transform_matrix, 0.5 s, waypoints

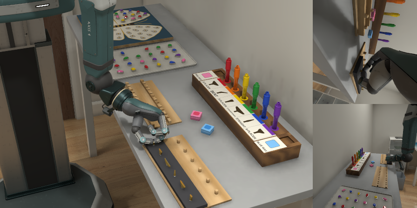R 514 310 25, 81 -6 -58, 13 99 8, 0, tips 18 37 106, 19 51 108, 6 44 71. Base. Camera 1365 3 747, -79 29 -55, 35 94 -1
matrix: -0.567 0.134 0.812 0.514 0.145 0.988 -0.062 0.310 -0.811 0.082 -0.580 0.025; gripper: 0.000; thumb: 0.018 0.037 0.106; index: 0.019 0.051 0.108; middle: 0.006 0.044 0.071
base: 0.000 0.000 0.000

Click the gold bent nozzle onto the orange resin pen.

matrix: -0.567 0.135 0.813 0.513 0.145 0.987 -0.063 0.310 -0.811 0.082 -0.579 0.035; thumb: 0.018 0.043 0.104; index: 0.020 0.046 0.105; middle: 0.006 0.044 0.065
